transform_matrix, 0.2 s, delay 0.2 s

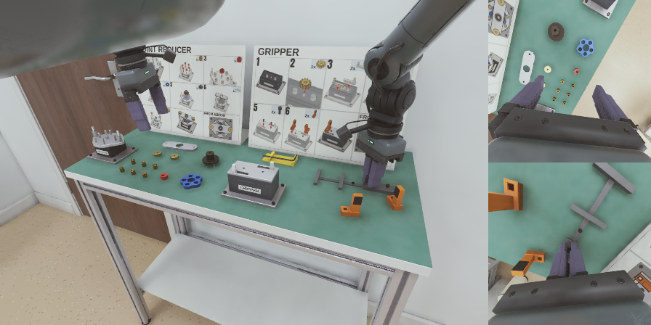R 568 -237 24, 0 0 -100, 77 64 0, 9. L 458 291 169, 4 -13 -99, -97 -24 -1, 94. Base. Camera -35 -183 415, 77 36 -52, 39 -92 -5
right matrix: -0.638 0.770 -0.004 0.568 0.770 0.638 -0.003 -0.237 0.000 -0.005 -1.000 0.024; gripper: 0.009
left matrix: 0.236 -0.971 0.042 0.458 -0.963 -0.240 -0.127 0.291 0.133 -0.011 -0.991 0.169; gripper: 0.094
base: 0.000 0.000 0.000

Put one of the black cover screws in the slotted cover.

right matrix: -0.638 0.770 -0.003 0.568 0.770 0.638 -0.003 -0.237 0.000 -0.004 -1.000 0.031; gripper: 0.000
